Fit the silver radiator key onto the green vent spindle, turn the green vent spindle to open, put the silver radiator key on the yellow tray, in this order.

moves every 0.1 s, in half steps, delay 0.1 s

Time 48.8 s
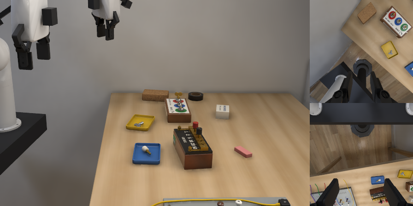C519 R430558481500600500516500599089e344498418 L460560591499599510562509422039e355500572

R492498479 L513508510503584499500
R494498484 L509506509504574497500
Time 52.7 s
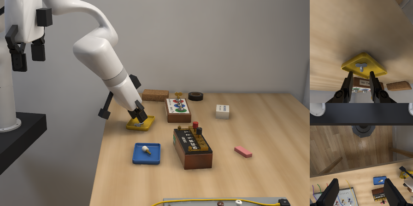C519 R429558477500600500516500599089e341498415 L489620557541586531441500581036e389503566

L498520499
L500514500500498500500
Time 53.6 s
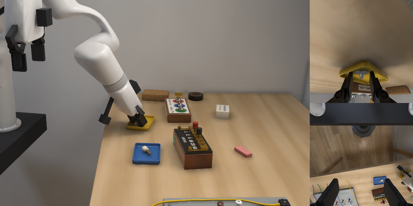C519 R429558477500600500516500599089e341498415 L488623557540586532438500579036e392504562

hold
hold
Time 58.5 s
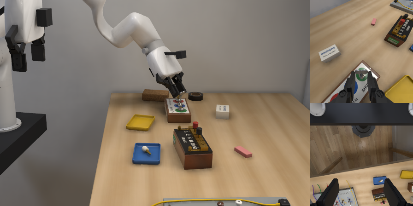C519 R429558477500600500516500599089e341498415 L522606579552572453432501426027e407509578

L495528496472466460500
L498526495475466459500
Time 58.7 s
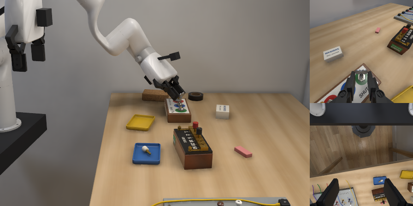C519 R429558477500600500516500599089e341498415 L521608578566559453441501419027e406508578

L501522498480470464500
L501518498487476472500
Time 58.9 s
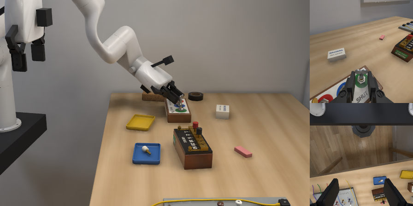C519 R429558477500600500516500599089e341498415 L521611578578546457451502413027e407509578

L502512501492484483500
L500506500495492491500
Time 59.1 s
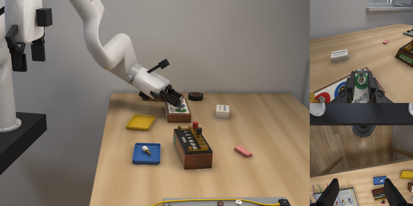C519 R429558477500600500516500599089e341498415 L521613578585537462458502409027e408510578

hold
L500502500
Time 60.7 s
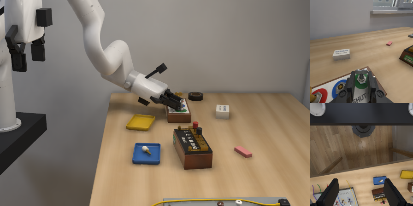C519 R429558477500600500516500599089e341498415 L521615577588534467465502406027e410511577

L496504498500486500500
L496502498500486500500
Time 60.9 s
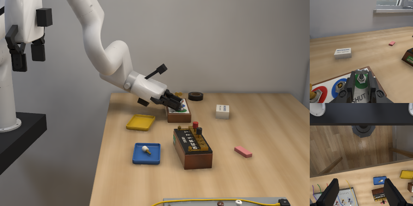C519 R429558477500600500516500599089e341498415 L521616577590534472469502405027e410511577

L498502499500488500500
L498502499499492502500
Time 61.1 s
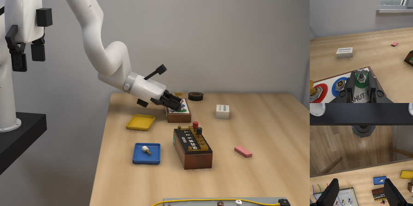C519 R429558477500600500516500599089e341498415 L521616577591534476474502403027e409511576

hold
hold
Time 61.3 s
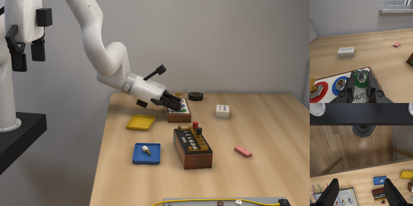C519 R429558477500600500516500599089e341498415 L521616577592534479477502403027e409511575

L500502500500500500510
L500500500500500500508
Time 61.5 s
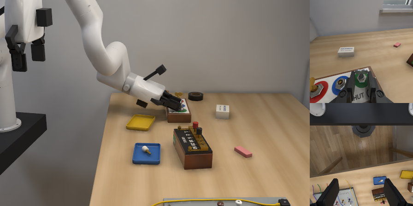C519 R429558477500600500516500599089e341498415 L520616577592534479478502403027e409511575

hold
hold
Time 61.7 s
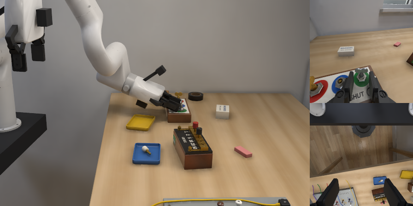C519 R429558477500600500516500599089e341498415 L520617577592535480478502403036e409511575

hold
L502498501501508503500
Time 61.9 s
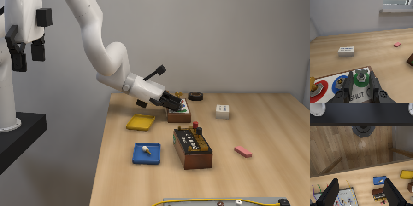C519 R429558477500600500516500599089e341498415 L520616577592534479478502403035e409511575

L502498501501516507500
L502496505504526511500
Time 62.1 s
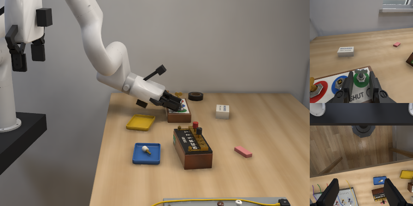C519 R429558477500600500516500599089e341498415 L520616576591535478476502403035e409511575

L501496503506534516500
L502496505508538519500
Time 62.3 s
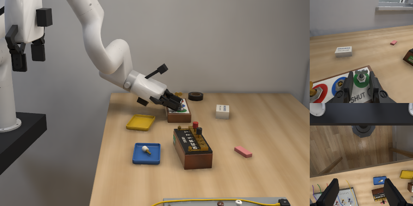C519 R429558477500600500516500599089e341498415 L521616577588538471468502405035e409511577

L504496506509540522500
L503498504514540527500
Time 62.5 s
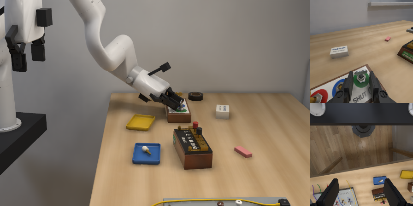C519 R429558477500600500516500599089e341498415 L521615577581545461456502410035e409511578

L503494504518534528500
L503494499522522533500
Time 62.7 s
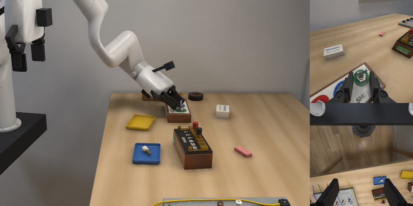C519 R429558477500600500516500599089e341498415 L521615578570553453444501417035e410511579

L503496499527506537500
L505496494526488534500
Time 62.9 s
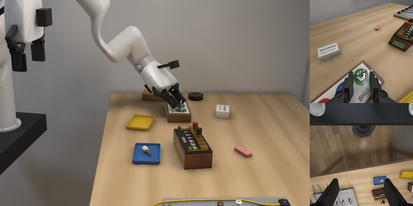C519 R429558477500600500516500599089e341498415 L521615578560564451437500422035e410511578

L506494492525474532500
L503498493521466530500
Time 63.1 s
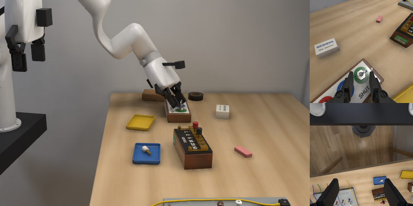C519 R429558477500600500516500599089e341498415 L522614578552575459439500421035e410511576

L506496492518464528500
L505498494515462529500
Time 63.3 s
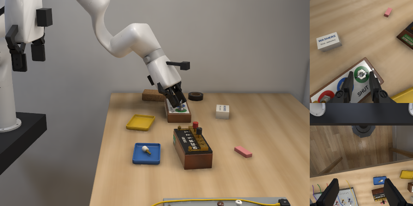C519 R429558477500600500516500599089e341498416 L522614577548583471448500415035e409511572

L505500494512464530500
L505500494510470527500
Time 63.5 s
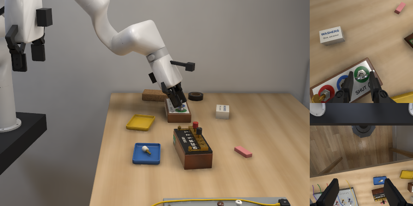C519 R429558477500600500516500599089e341498415 L523614577543588481460500409035e409512567

L505502498508474526500
L504502500506482520500
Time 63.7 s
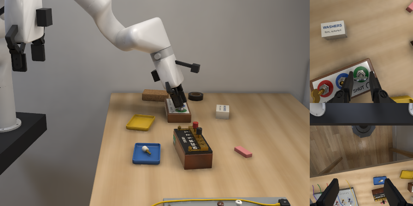C519 R429558477500600500516500599089e341498415 L523614576536593488470500405035e410513563

L503500499504490515489
L500500500502496510500
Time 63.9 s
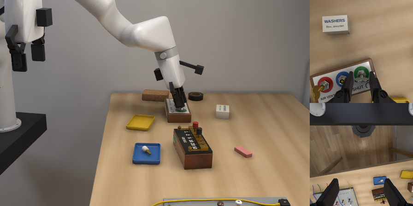C519 R429558477500600500516500599089e341498415 L524614576529595493477500403035e412515561

hold
hold
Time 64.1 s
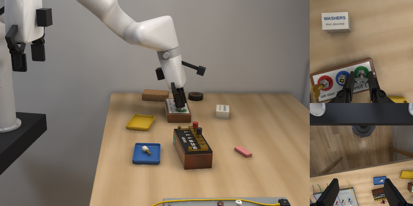C519 R429558477500600500516500599089e341498415 L524614576526596494479500402027e413516560

L500502500500500500493
hold
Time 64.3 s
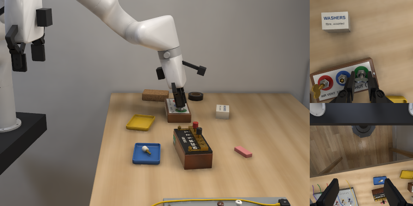C519 R429558477500600500516500599089e341498415 L524614576525597494479500402027e413516560

hold
hold
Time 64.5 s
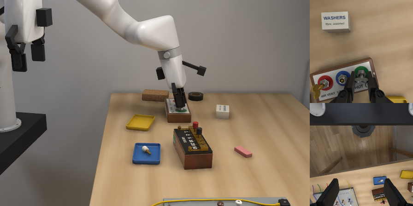C519 R429558477500600500516500599089e341498415 L524614576525597494479500402027e413516560

L498502499
L498504499
L498506499
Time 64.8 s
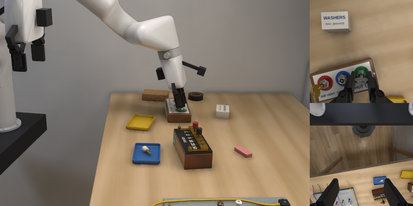C519 R429558477500600500516500599089e341498415 L524614576525597494479500402027e413516560

L496508498500498500500
L498504499500490500500
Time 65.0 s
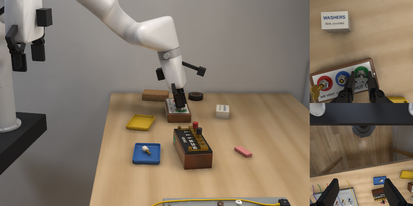C519 R429558477500600500516500599089e341498415 L524614576526597494479500402027e413516560

L498504499500480500500
L498502499499466502500
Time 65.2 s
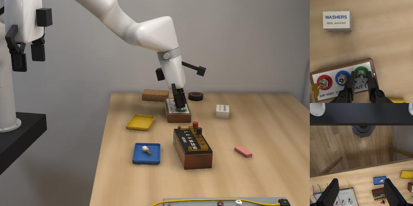C519 R429558477500600500516500599089e341498415 L524614576526596496483500401027e413516559

L498502499499454502500
L498502499499446502500e498514462
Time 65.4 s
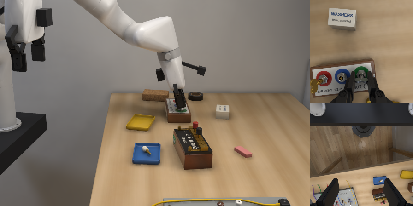C519 R429558477500600500516500599089e341498415 L524614576526596499496500400027e413517558

L498504499500442500500
L498504499500438500500
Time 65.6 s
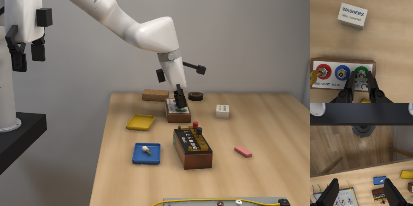C519 R429558477500600500516500599089e341498415 L524614576526597504515500401027e412518554

L498504499500438500500
L498504499499438502500
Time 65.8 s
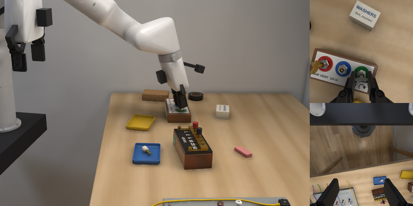C519 R429558477500600500516500599089e341498415 L524614576525596509536500407027e412520550

L497504501499438502500
L499504502500438500500
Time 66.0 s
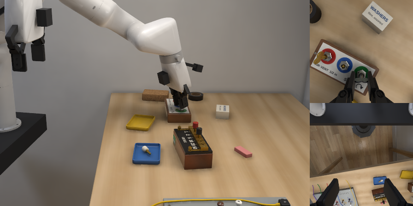C519 R429558477500600500516500599089e341498415 L524614576522597514555499416027e412522547

L499504502502438501500
L499504502502438501500
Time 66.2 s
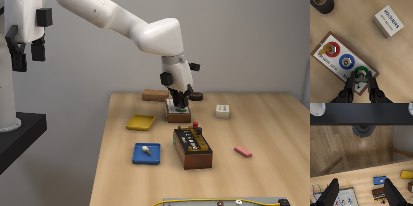C519 R429558477500600500516500599089e341498415 L524614576519597518571499430027e413525544

L499504502502438501500e516538475
L499504502500438500500e518538480
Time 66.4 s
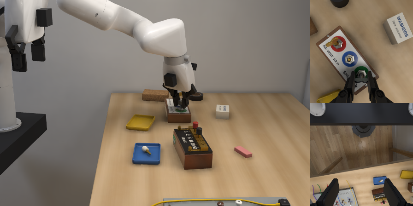C519 R429558477500600500516500599089e341498415 L524614575514597522585500447027e414528541

L499504502500438500500e519536487
L499504502500438500500e522534495
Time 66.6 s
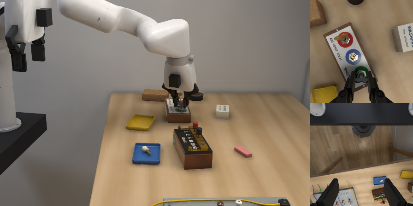C519 R429558477500600500516500599089e341498415 L524614575509597524594500466027e416532539

L497504501500438500500e524534500
L497504501500438500500
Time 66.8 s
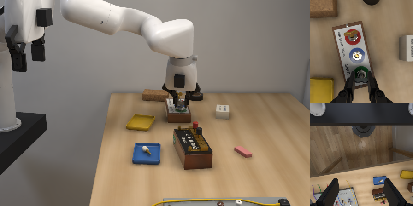C519 R429558477500600500516500599089e341498415 L524614575504597526599500487027e418535539

L496504503499440502500
L496504503501442503500
